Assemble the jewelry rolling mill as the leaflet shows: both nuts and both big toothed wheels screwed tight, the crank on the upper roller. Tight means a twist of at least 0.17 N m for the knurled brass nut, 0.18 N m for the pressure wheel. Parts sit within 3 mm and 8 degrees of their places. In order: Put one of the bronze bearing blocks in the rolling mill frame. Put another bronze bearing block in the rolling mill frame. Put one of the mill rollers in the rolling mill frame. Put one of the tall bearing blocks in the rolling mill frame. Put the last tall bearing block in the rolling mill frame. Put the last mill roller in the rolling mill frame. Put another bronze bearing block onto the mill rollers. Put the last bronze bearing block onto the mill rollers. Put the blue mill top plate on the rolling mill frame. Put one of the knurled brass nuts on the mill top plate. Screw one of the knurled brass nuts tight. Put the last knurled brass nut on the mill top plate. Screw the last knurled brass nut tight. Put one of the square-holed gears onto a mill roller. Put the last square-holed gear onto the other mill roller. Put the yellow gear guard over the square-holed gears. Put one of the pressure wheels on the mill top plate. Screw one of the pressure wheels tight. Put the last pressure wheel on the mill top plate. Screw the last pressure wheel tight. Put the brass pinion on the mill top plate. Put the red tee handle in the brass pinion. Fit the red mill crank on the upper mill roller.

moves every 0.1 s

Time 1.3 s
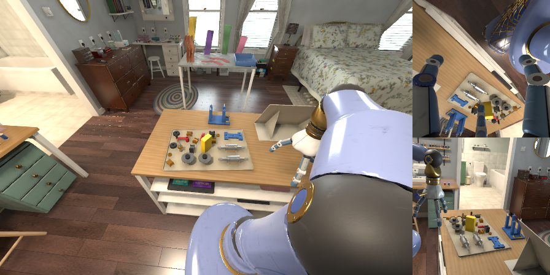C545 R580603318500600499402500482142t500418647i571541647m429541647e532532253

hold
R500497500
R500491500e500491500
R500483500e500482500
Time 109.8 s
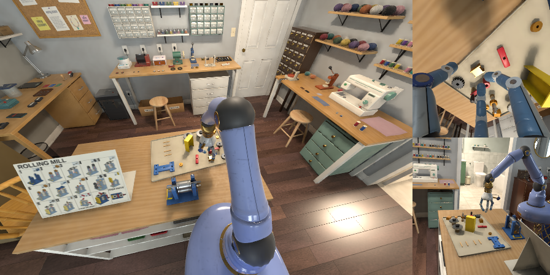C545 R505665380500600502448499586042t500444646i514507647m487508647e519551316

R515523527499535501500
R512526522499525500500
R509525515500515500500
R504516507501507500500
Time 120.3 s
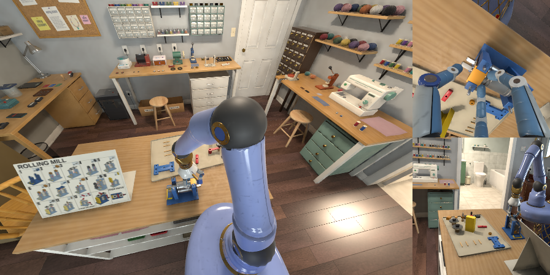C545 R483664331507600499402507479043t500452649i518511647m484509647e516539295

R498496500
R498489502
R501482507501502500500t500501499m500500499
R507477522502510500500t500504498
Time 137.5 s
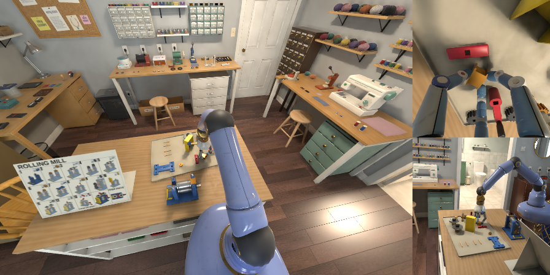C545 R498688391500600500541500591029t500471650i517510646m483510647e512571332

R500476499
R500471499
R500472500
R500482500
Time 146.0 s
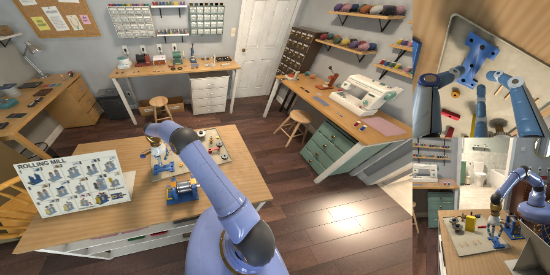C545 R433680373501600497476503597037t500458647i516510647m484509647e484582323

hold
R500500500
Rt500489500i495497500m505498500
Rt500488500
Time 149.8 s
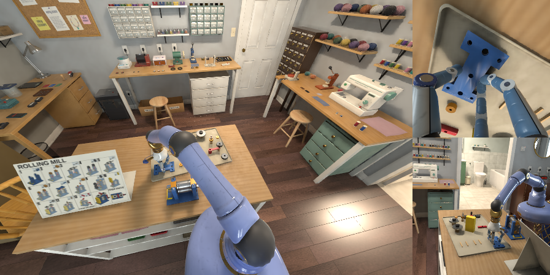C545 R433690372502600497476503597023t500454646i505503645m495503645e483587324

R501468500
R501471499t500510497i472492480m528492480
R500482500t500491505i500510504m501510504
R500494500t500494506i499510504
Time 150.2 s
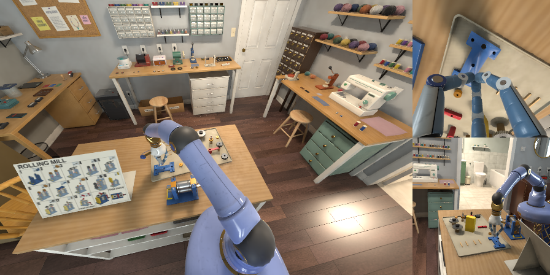C545 R433679372502600498476503597011t500479641i505492643m495492643e485580323

Rt500495505
Rt500501502
Rt500504501
Rt500505500
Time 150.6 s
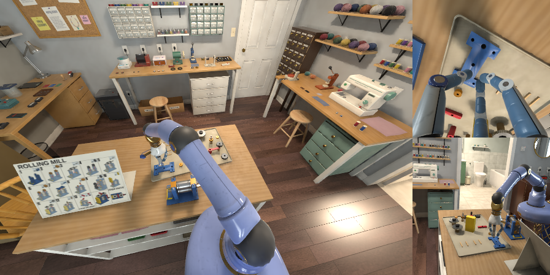C545 R433679372502600497476503597011t500473647i506502647m493502647e485580323

Rt500506500
Rt500506499
Rt500506500
Rt500505500
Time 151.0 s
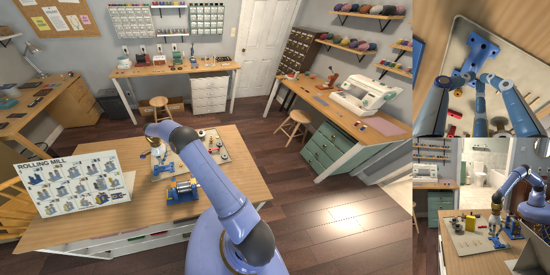C545 R433679372502600497476503597006t500480646i506502647m493502647e485580323

Rt500505500
Rt500505500
Rt500503500i505505499m495505499
R500502500t500495500i510508499m490508499
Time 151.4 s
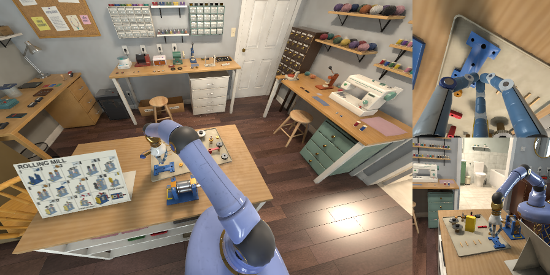C545 R433679372502600497476503597003t500487647i507502647m493503647e485580323

R499504501t500489500i515510500m486510500
R499504501t500487500i515509500m486509500
Rt500491500
Ri505503500
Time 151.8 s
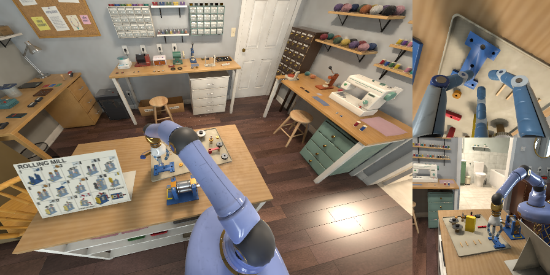C545 R433680372502600497476503597035t500474647i522513646m479513646e484582323

hold
Rt500488500i494497501m506496501
Rt500482501m506496501
Rt500482501i494497501m506496501
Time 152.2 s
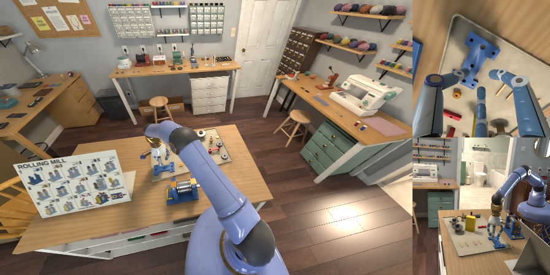C545 R433680372502600497476503597039t500463647i520512647m480512647e484581323

Rt500482500i492495500m508495500
Ri493496499m506496499
Rt500493499m505497499
hold
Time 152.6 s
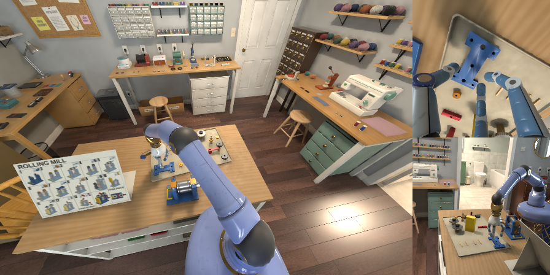C545 R433680372502600497476503597039t500446647i513507647m487507647e484581323

hold
hold
hold
R501507500
R501516500
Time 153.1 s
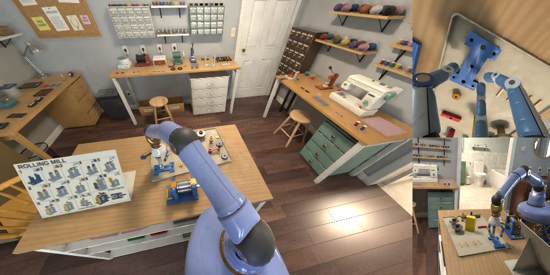C545 R433681372502600497476503597038t500446647i512507647m488507647e484582323

R500521499500500501500
R500521499
R501517498
R501512498
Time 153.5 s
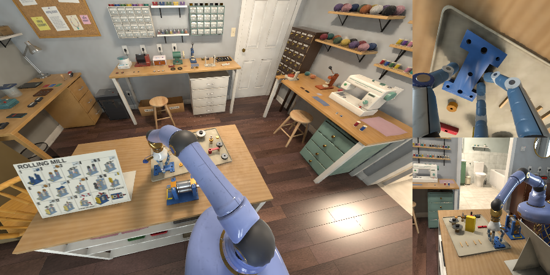C545 R433690372501600497476503597038t500446647i512507647m488507647e483586324

R500506498
hold
Ri500500501m499501501
Ri501500501
Rt500503500i499499501m501499501
Rt500505500i496497500m504498500
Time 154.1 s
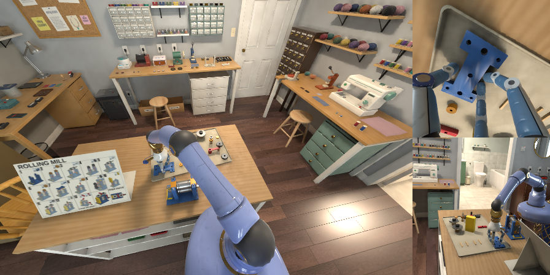C545 R433691372501600498476502597037t500446647i511507646m489506646e483586324

Rt500505500
Rt500505500i496497500m504498500
Rt500501500i496498500m504498500
Ri497498501
Ri498499500
Rt500511499i490494493m510494493
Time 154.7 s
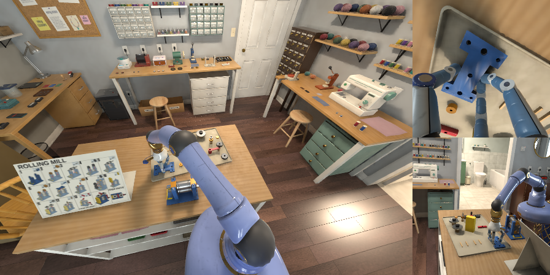C545 R433690372501600498476502597028t500450647i506504647m493504647e483586324

Rt500521496i480488484m521489484
Rt500528493i473484476m527485476
Rt500526494i474485478m526485478
Rt500526494i474485478m526485478
Rt500526494
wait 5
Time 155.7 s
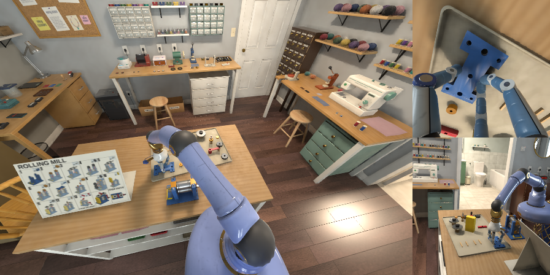C545 R433691372501600497476503597023t500453646i505503645m495503645e483587325

R501489500
R501476500
R500467500
R500471499t500512496i472491480m529491480
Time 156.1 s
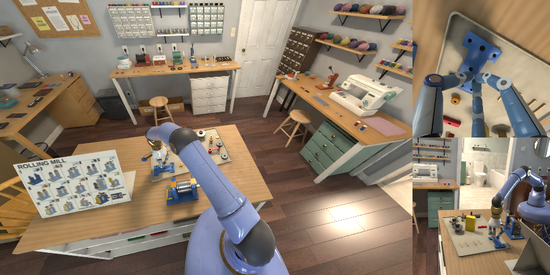C545 R433684372501600498476502597012t500475642i504493643m495493642e484581323

R500483500500500500500t500506499
R500494500t500493506i499511504m502511504
Rt500494506m501511504
Rt500496505
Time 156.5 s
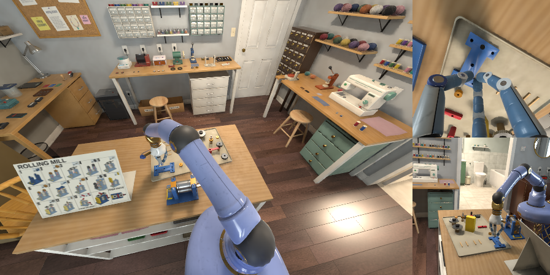C545 R433678372501600498476502597010t500476644i506495645m494495645e485579322

Rt500502501i497504500
Rt500505500m503501499
Rt500506500
Rt500505500
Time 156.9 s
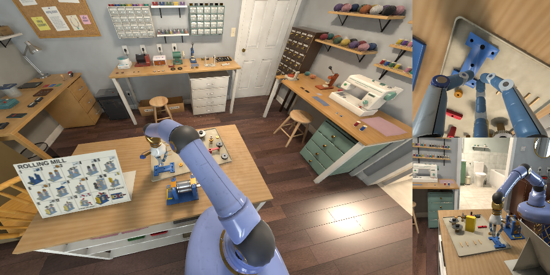C545 R433678372501600498476502597008t500477646i507502648m494502648e485579322

Rt500505500
Rt500505500
Rt500505500
Rt500505500
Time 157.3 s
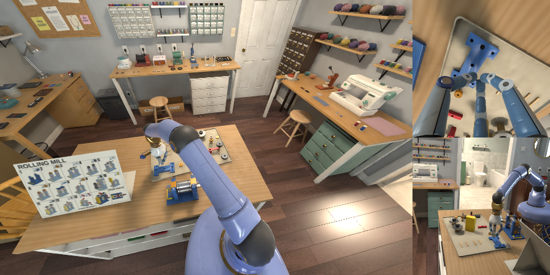C545 R433678372501600498476502597004t500483647i507502648m494502648e485579322

Rt500505500
R500501500t500499500i507506499m492506499
R501504500t500492500i512508499m488508499
R501505500500500499500t500488500i514509499m485509499
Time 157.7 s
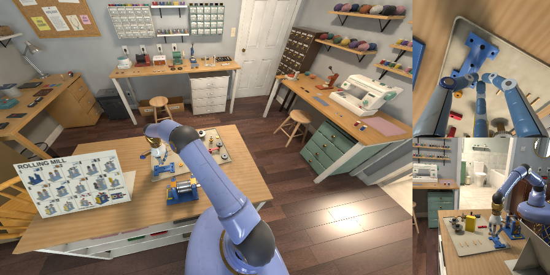C545 R433679372501600498476502597011t500484647i511506647m489506647e485580322

hold
Ri506504500m494504500
hold
hold
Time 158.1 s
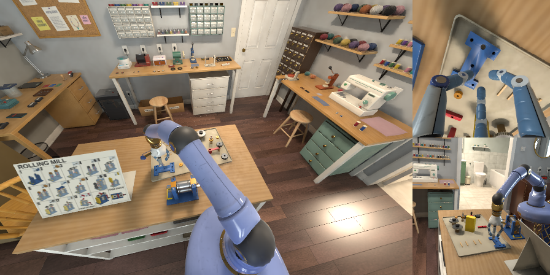C545 R433680372502600498476503597033t500475647i521512646m479512647e484580322

Rt500485501i494496501m506496501
Rt500483501i494496501m506496501
Rt500483501i493496501m507496501
Rt500483499i494497499m506497499
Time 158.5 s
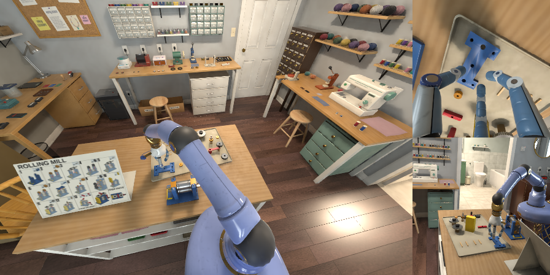C545 R433680372502600498476503597036t500460648i516509648m484509648e484580322

Rt500486499
hold
hold
Ri499499500
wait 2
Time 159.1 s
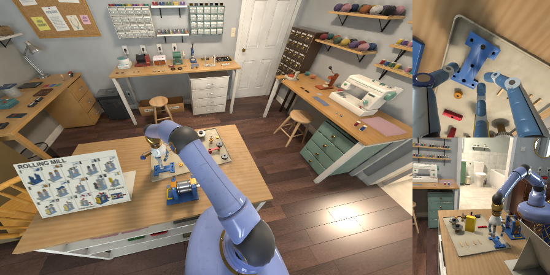C545 R433680372502600498476503597039t500446647i512507647m488507647e484580322

R500508500
R500516500
R500521500
R501521499
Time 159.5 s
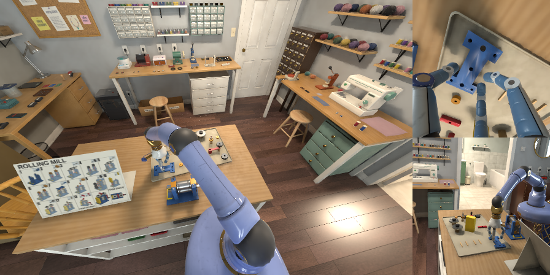C545 R433686372502600497476503597039t500446647i512507647m488507647e483584323

R501517498
R501512498
R500506499
Rm501500500
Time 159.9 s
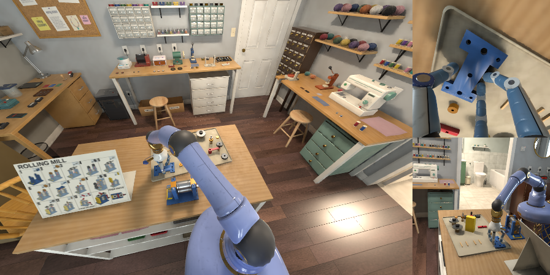C545 R433691371501600498476502597038t500446647i511506646m488507646e482586324

Ri501501501
Ri502502501m501500501
Rt500503500i498499500m502499500
Rt500505500i496498500m504498500
Rt500505500
Rt500505500i497498501m503498501
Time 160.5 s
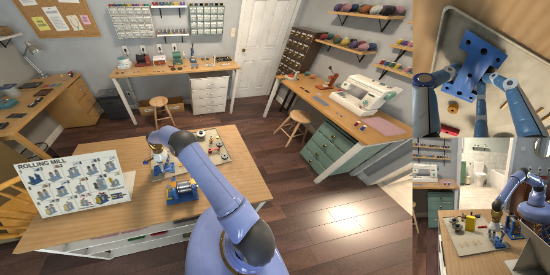C545 R433691371501600498476502597032t500449647i509505646m491505646e483586324

Rt500499500i497498501m503498501
Rt500499500i497498501m503498501
Rt500501499i499499499m501499499
Rt500512498i489494492m511494492
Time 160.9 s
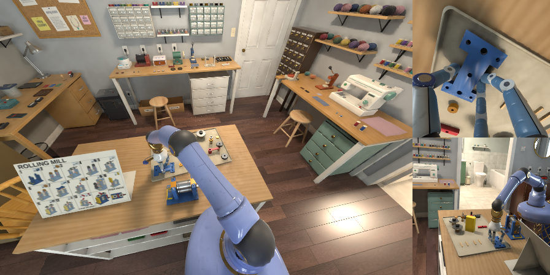C545 R433690371501600498476502597028t500449647i507503647m493504647e482586324

Rt500522496i479488483m521488483
Rt500528494i473485477m527485477
hold
hold
Rm526485479
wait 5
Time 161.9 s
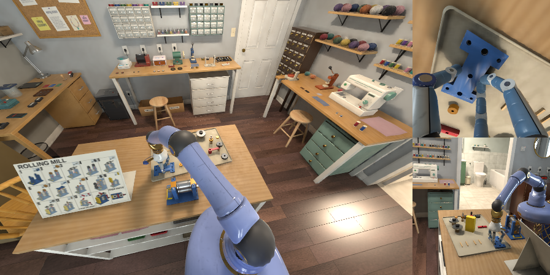C545 R433691371501600498476503597023t500452646i505503645m495503645e482586324

R500489500
R500477500
R500468500m526485478
R501471499t500511497i472492480m528492480
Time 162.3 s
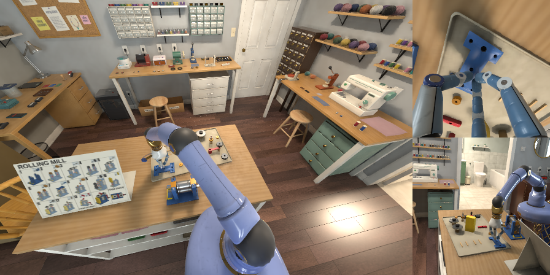C545 R433683371501600498476502597012t500476641i505492642m495492642e484581323

R500483500t500506499i472495481
Rt500493506i498511504m501511504
Rt500494506i498511504m501511504
Rt500495505i498510503
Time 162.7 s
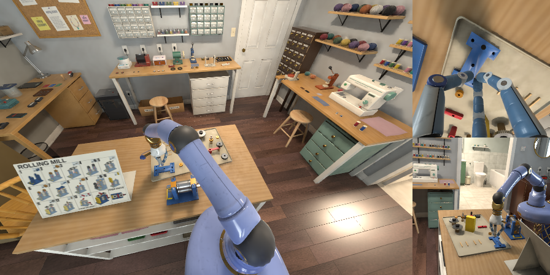C545 R433679371502600498476503597010t500474645i506498646m494498646e485579322

Rt500501501
Rt500505500
Rt500505500
Rt500505500
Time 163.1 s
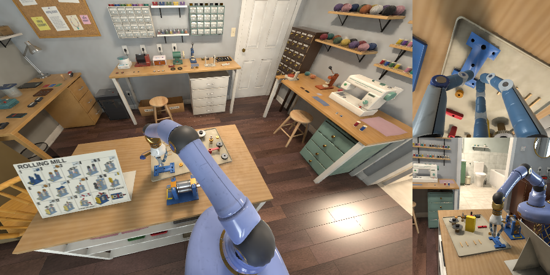C545 R433679371502600498476503597009t500477646i506502648m493502648e485579322

Rt500505500
Rt500505500
Rt500505500
Rt500505500
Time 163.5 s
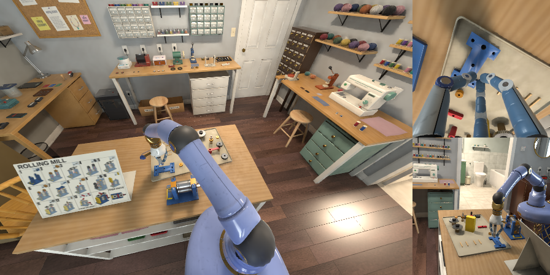C545 R433679371502600498476503597005t500482646i506502648m493502648e485579322

Rt500505500
Rt500501500i507505499m493505499
R500503501500501500500t500494500i512508499m488508499
R501505501t500489500i515510499m485510499
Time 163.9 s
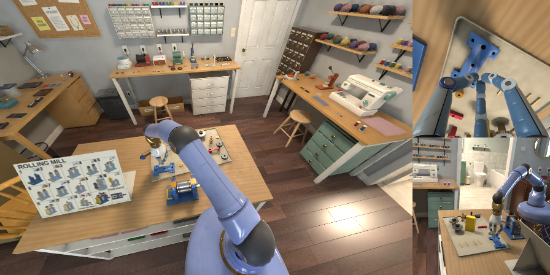C545 R433679371502600498477503597010t500485646i510505647m489505647e484579322

R501503501i511507500m489507500
hold
Rt500498500
hold
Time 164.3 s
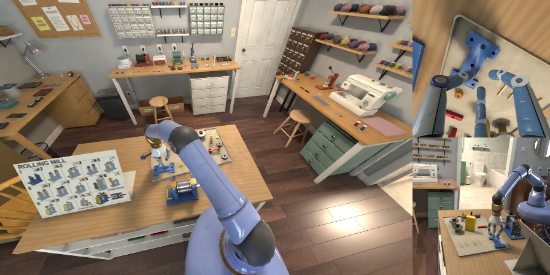C545 R434680371502600498477503597033t500475646i521512647m479512647e484580322

Rt500486501i493496501m507496501
Rt500483502i493496501
Rt500483501i493496500m508496500
Rt500483500i494497499m506497499
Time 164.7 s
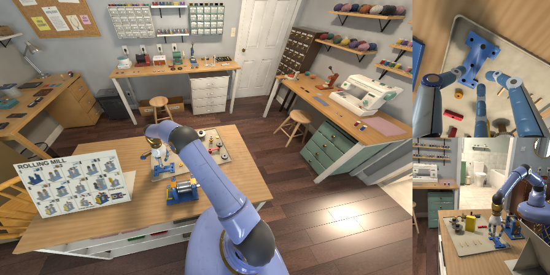C545 R434680371502600498477503597034t500458648i515508647m486508648e484580322

Rt500486499
hold
Rt500495499
hold
hold
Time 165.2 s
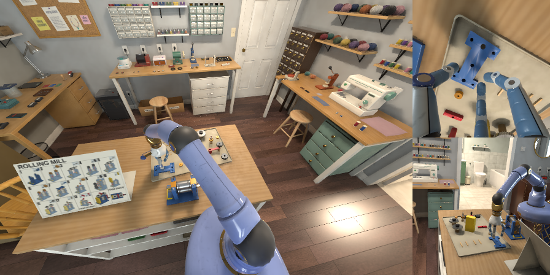C545 R434680371502600498477503597038t500446647i512507647m488507647e484580322

hold
R500508500
R500516499500501500500
R499521499
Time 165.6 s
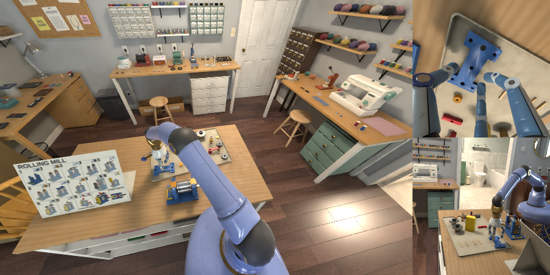C545 R434684371502600497478503597038t500446647i512507647m488507647e484582323

R500522499
R501517499
R501512498
R500506498
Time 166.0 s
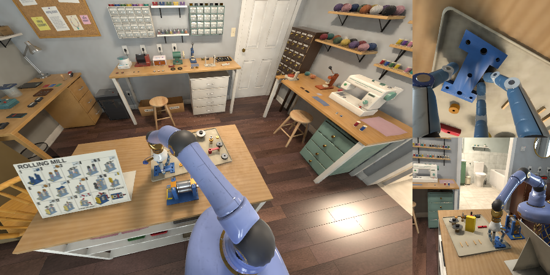C545 R433691371501600498478502598038t500446647i511507646m489507646e482586324

hold
Ri501500501m499500501
Ri502500501m498500501
Rt500503500i498499500m502499500
Rt500505500i496497500m504497500
Rt500505500
Rt500505500m503498501
